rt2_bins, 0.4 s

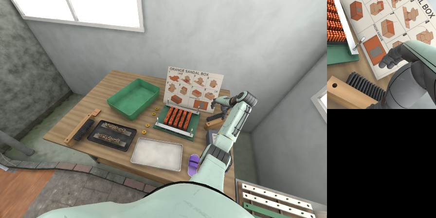R 796 -20 129, 7 -7 -100, 70 71 0, 97, tips 19 1 148, 31 110 150, 8 125 150, -14 49 79. Base. Head 28 48. Camera 100 37 813, 59 31 -74, 47 -88 0

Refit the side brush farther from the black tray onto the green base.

0 144 111 100 126 128 141 44 128 128 128 128 128 128 128 125 128 128 128 128 128 128 128 128 128
